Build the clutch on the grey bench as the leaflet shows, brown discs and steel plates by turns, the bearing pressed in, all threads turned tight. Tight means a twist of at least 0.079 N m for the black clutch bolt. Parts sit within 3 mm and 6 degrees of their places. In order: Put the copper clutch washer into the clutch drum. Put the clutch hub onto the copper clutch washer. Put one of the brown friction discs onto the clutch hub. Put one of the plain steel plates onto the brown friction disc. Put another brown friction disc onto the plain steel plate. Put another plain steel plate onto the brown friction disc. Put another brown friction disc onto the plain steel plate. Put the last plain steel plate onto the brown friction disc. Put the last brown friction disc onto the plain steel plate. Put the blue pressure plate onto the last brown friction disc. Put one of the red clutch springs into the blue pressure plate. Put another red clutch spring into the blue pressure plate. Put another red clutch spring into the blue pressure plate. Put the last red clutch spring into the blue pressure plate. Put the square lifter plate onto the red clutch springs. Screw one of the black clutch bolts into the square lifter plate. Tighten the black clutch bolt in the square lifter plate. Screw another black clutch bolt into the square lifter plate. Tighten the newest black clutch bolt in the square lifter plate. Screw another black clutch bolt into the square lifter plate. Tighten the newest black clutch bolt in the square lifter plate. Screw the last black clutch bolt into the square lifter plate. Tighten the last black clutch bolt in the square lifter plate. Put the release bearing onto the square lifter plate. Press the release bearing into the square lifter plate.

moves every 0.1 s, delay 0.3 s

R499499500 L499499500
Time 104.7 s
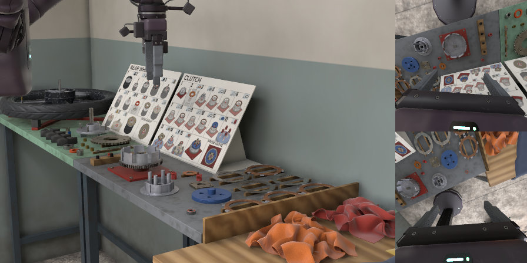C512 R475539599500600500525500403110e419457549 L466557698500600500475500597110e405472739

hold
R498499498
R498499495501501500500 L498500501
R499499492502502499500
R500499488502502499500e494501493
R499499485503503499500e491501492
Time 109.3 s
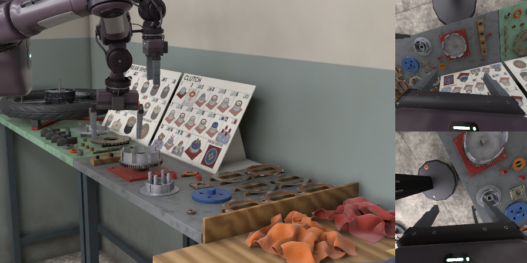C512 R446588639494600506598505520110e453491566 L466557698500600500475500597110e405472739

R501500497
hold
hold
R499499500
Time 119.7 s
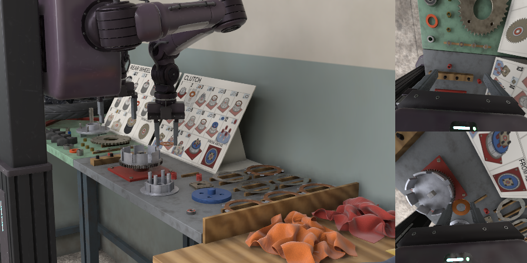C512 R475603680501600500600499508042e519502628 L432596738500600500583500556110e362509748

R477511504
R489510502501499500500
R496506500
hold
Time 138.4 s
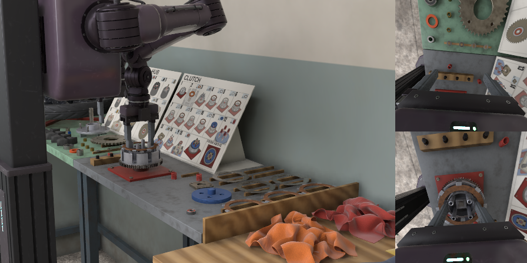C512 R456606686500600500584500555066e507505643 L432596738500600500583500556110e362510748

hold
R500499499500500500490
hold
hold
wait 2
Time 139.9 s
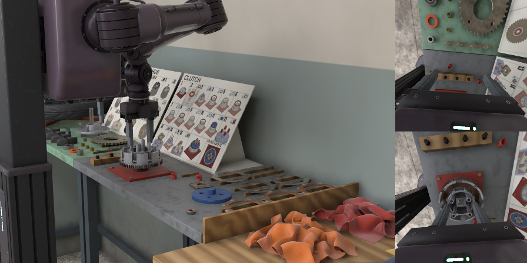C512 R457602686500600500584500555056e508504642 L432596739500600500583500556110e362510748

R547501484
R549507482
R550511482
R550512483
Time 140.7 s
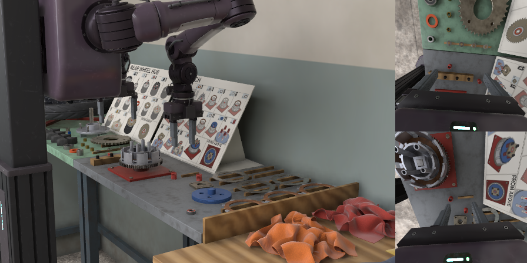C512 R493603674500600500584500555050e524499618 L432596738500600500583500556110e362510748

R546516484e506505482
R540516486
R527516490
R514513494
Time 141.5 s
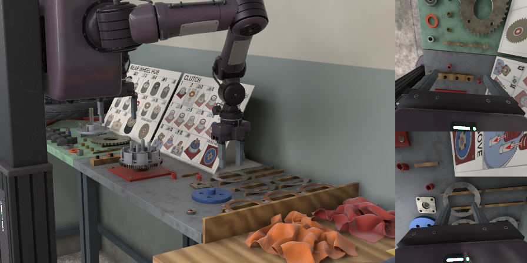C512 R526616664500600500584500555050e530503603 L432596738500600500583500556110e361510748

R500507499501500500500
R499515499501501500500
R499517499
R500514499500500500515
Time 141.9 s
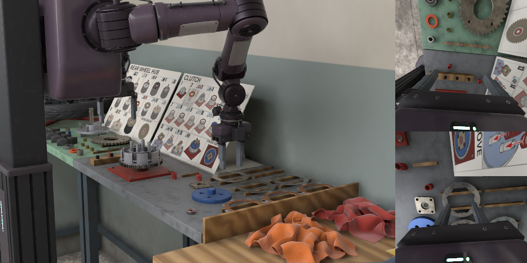C512 R526616664500600500584500555050e530504603 L432596738500600500583500556110e361510748

R499508499
R499503499
hold
R500500499
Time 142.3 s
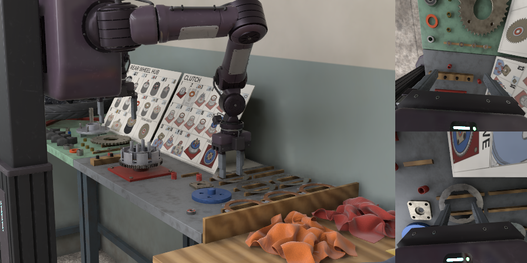C512 R526623664500600500584500554050e530508604 L432596739500600500583500556110e361510748

hold
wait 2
R496492500
R491483501
R478477505e498487505
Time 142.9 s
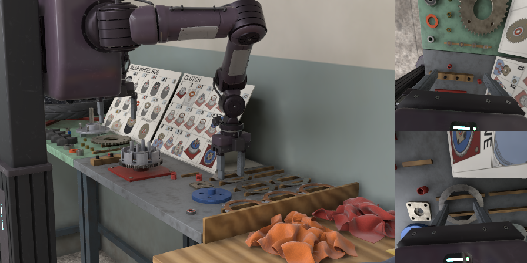C512 R526624664500600500584500554059e530509605 L432596738500600500583500556110e361510748

R464475508e496487511
R457475511e495488514
R453476513
R452477514500499500500
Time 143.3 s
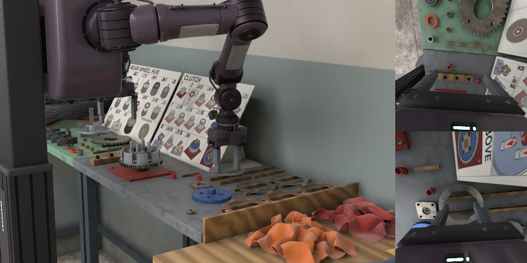C512 R521618665500600500584500554059e530505605 L432596738500600500583500556110e361509748

R452478513
R452478513
R452479514e484492530
R450484514
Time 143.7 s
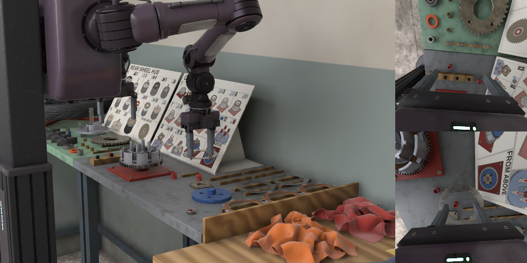C512 R500607672500600500584499555059e527501613 L432596739500600500583500556110e361510748

R449488515500499500500
R450495514
R454501513
R465508510
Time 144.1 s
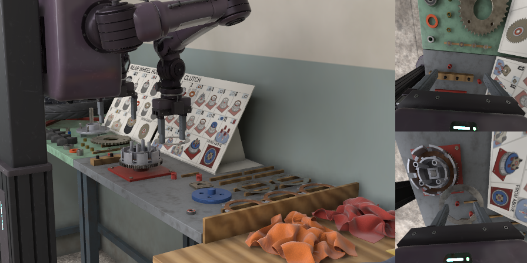C512 R479599678500600500583499555059e520498626 L432596738500600500583500556110e362510748

R478514506
R490517501
R497515500
R500509499e497502503
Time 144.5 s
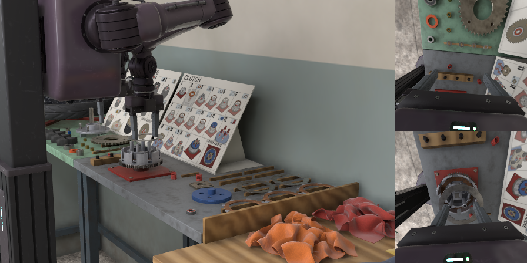C512 R459599685501600500583499556059e510501639 L432596739500600500583500556110e362510748

hold
hold
hold
hold
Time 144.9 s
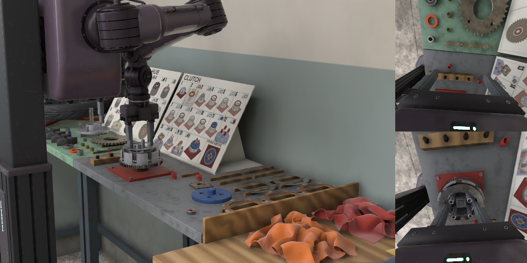C512 R457605685501600500583499556059e507505642 L432596738500600500583500556110e362510748

hold
R500501498
R500504498500500501500
R500504498
R500503499
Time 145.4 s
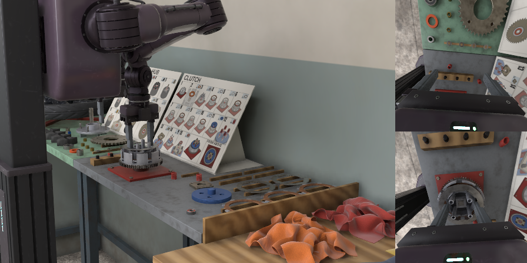C512 R457605685500600500583499556059e507504642 L432596738500600500583500556110e362510748

R499502499
hold
hold
R500499499500500500490
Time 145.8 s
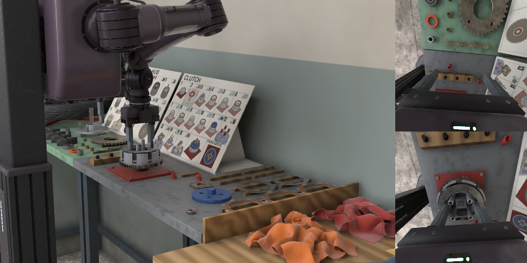C512 R457607685500600500583500556059e508506642 L432596738500600500583500556110e362510748

hold
hold
hold
hold
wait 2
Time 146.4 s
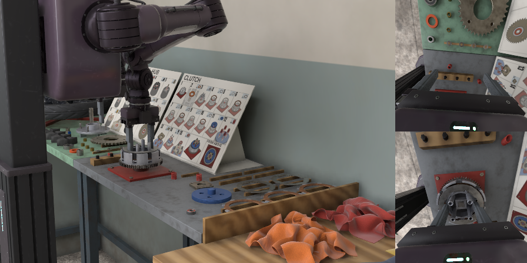C512 R457608685500600500583500556054e507506642 L432596739500600500583500556110e362510748

hold
R500491498
R500482498500500500507
R503479494
R508480489
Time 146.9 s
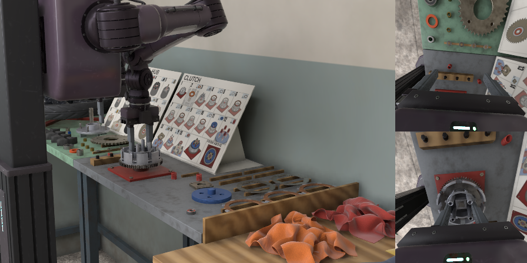C512 R457607685500600500583500556049e507506642 L432596739500600500583500556110e362510748

R516486480
R523492472
R529499464e524494467
R533504460e524494462
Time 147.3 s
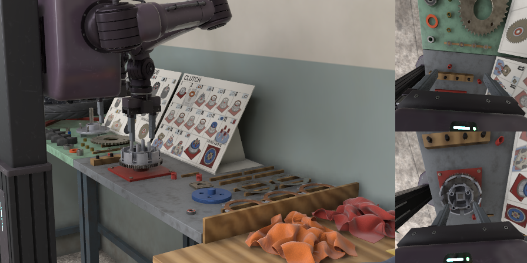C512 R459598682500600500583500556056e510501639 L432596739500600500583500556110e362510748

R533506460
R532507460
R533507459
R533507459
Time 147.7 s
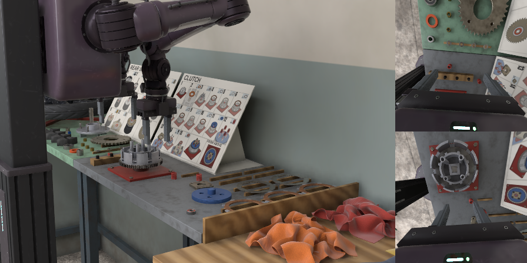C512 R473599667499600500583500556056e521498624 L432595738500600500583500556110e362510748

R533507459e510498448
R533507460e506498446
R533507460
R534507460e498512437
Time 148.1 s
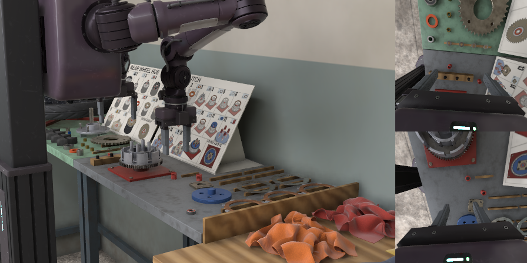C512 R487602649499600500583501556056e530499602 L432596738500600500583500556110e362510748

R534507460e492515438
R533508459e486517440
R533507459e481514445
R534507459e477510449
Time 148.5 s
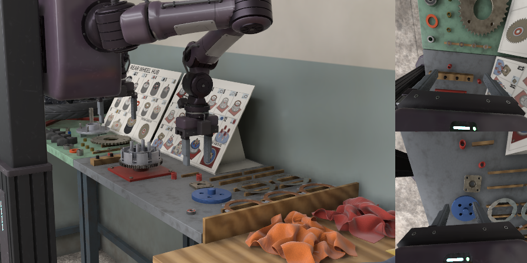C512 R503605631499600500583501556056e530501575 L432595738500600500583500556110e361509748

R533507460e475513455
R533508461
R530510463
R526511468
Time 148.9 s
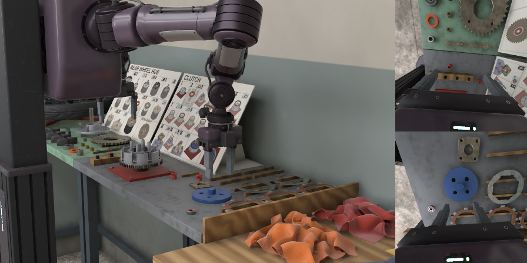C512 R518609613499600500583501556056e522507549 L432595738500600500583500556110e362510748

R518512478
R509512488
R503507495
hold
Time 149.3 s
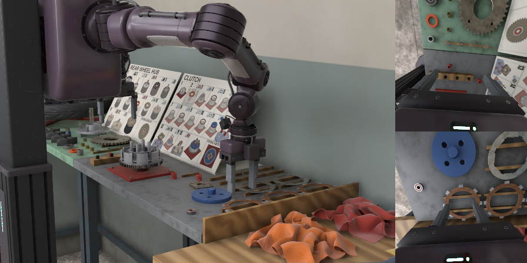C512 R530614598499600500583501556056e512511536 L432595738500600500583500556110e362510748

hold
hold
hold
hold
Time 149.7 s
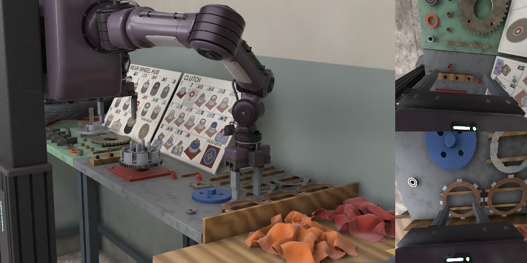C512 R532616596499600500583501556056e511512535 L432595738500600500583500556110e362510748

hold
R499500501
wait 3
R499507499500501499500
R499514500
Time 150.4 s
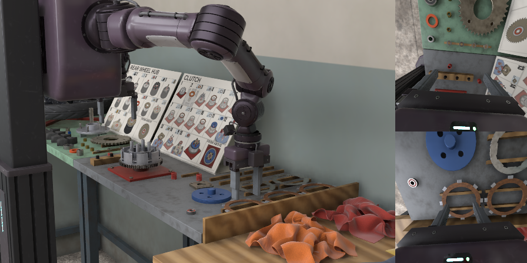C512 R532616597499600500583501556056e512512535 L432595738500600500583500556110e362510748

R499515500
R499513500500500500515
R499509499
hold
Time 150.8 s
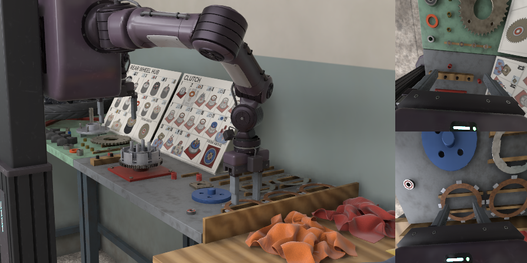C512 R532620597500600500583500555056e512512536 L432595738500600500583500556110e362510748

R499500499
hold
R499500500
hold
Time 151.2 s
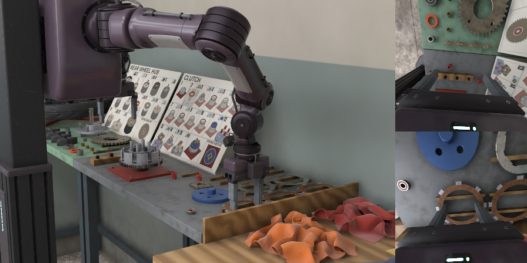C512 R532624597500600500583500555066e514513538 L432595738500600500583500556110e362510748

hold
R498491501
R495482504
R489478511
R483478519
R475481529
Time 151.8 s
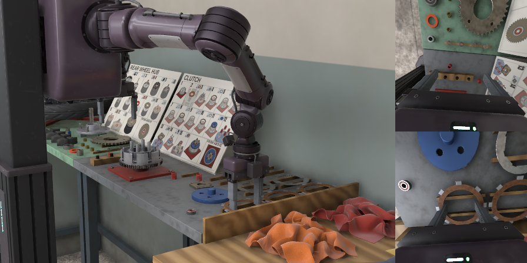C512 R532622597500600500583500555066e513513538 L432595738500600500583500556110e362510748

R469485536
R466488539
R465489540
R465489540
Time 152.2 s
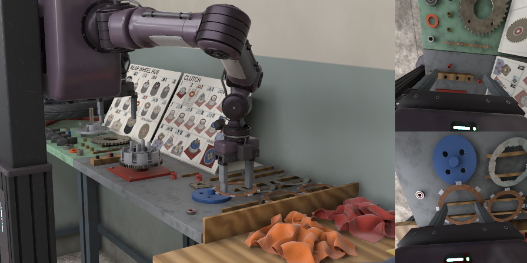C512 R524613606500600500584500555066e516511540 L432595738500600500583500556110e362510748

R465490539
R465490539e517498557
R465490540e512495561
R465489540e507487564 Le503498501
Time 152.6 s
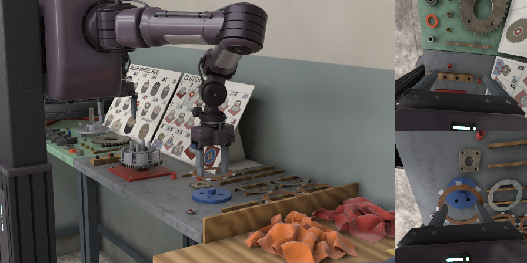C512 R510608624500600500583500555066e526511558 L432596738500600500583500556110e362510748

R465489539e501485563
R466489540501500500500e493481564
R465490538e488486559
R466489538e484494554
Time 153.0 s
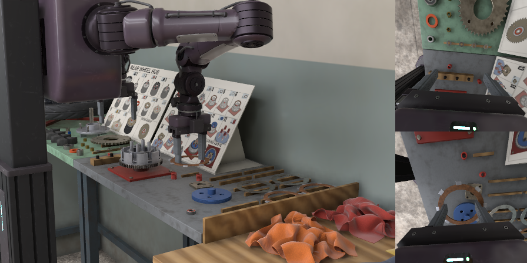C512 R494604641500600499583500555066e532508585 L432596738500600500583500556110e361510748

R466490539e479491552
R466492539e474487550
R465494538e472493546
R466498537e472502541
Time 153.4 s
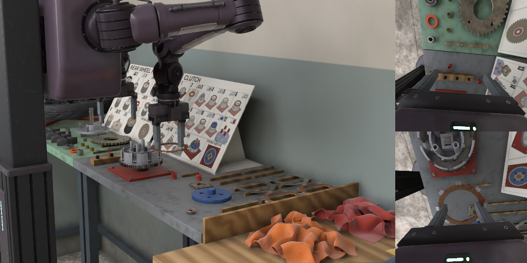C512 R479599660501600500583500555066e527502613 L432596739500600500583500556110e362509748

R469502534e472507536
R478508526e478509526
R486514515
R494517506
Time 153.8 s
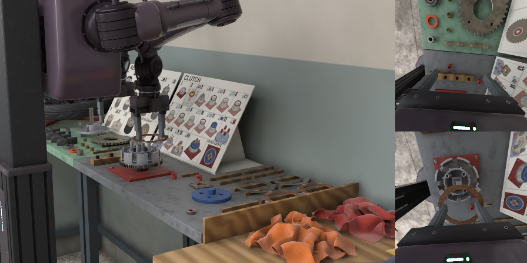C512 R464597677501600500583500555066e515499634 L432596739500600500583500556110e362509748

R498515501
R500509498
R500502498
hold
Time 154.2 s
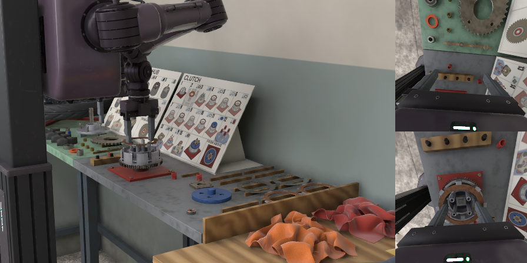C512 R457603686500600500583500555066e507504642 L432596739500600500583500556110e362509748

hold
hold
hold
R501499498
hold
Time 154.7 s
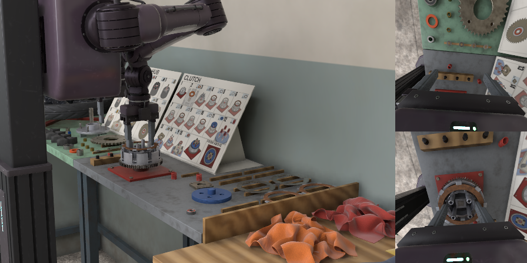C512 R457605686500600500583500555066e507505642 L432596739500600500583500556110e362509748

R500499498
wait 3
R499502498
R499504498
R499505499
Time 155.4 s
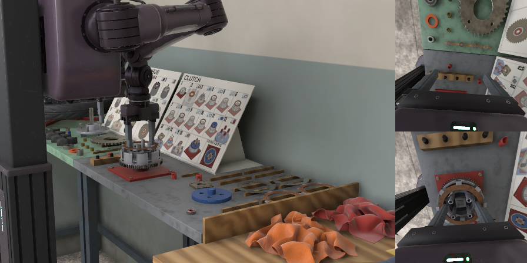C512 R457605686500600500583500555066e508505642 L432596739500600500583500556110e362509748

R499505499
hold
hold
R500499499500501500490
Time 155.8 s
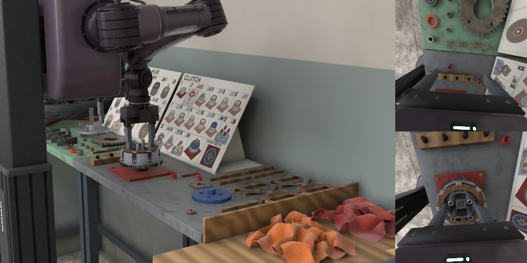C512 R457607685500600500583500555066e507506642 L432596738500600500583500556110e362509748

hold
hold
hold
hold
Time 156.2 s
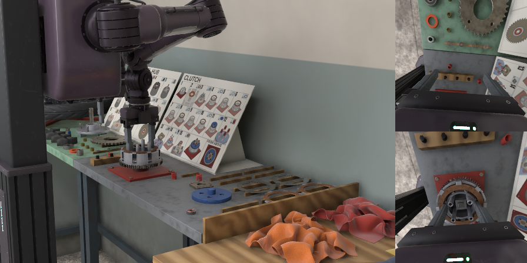C512 R457608686500600500584500554066e507507643 L432596738500600500583500556110e362509748

hold
hold
hold
R500490498
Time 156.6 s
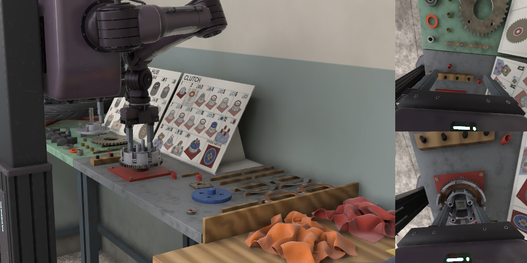C512 R457608686500600500584500554056e507507643 L432596739500600500583500556110e362509748

R501481498500500500494
R505479495
R512480491
R524486486
R534493480e521489473
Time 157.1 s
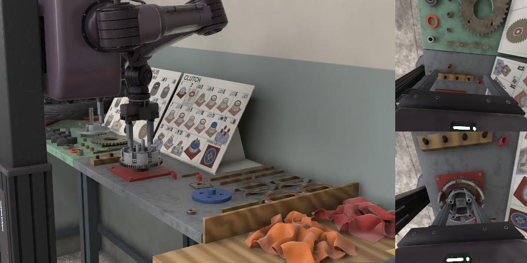C512 R457604685500600500584500554056e508504642 L432596739500600500583500556110e362509748

R542501475
R545505474
R547508473
R547509474
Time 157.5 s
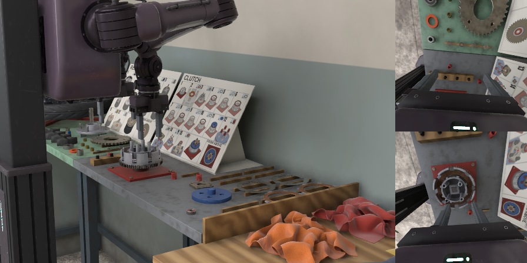C512 R467598680500600500584500554050e515499633 L432596739500600500583500556110e362510748

R546509474e516498460
R546509473e513497460
R546509473e510498461
R547509474e507500464
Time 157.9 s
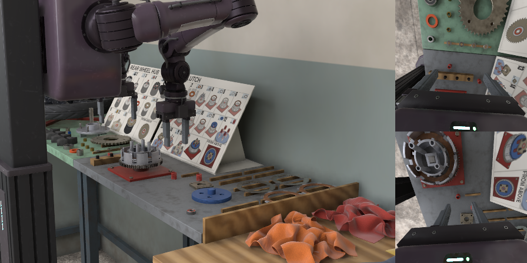C512 R488601668500600500584500554050e526499614 L432596738500600500583500556110e362510748

R547509474e505501466
R546509473e503502468
R546509473e501501472
R546509474e501508472
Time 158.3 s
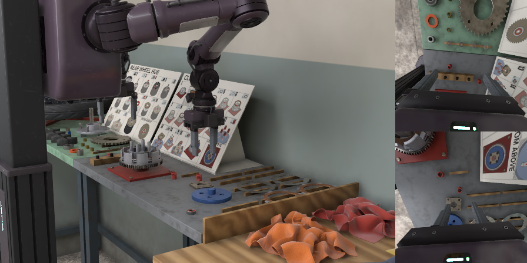C512 R509605657500600500584500554050e530498597 L432596738500600500583500556110e361510748

R543511476e501514475
R538513478
R526514484
R513512491
